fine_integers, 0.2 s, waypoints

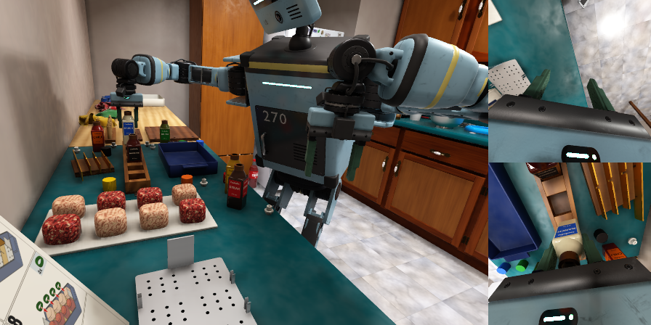R 349 -562 143, 0 -2 -100, 86 -52 1, 44. L 416 261 198, 0 0 -100, -52 86 0, 72. Base. Camera 930 416 378, -77 -55 -32, -60 80 7
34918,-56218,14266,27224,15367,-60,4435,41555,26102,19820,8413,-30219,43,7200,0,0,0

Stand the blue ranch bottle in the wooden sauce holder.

32944,-57450,13466,27110,15633,-171,3850,41571,26120,19809,8413,-30222,35,7200,-5,16,0
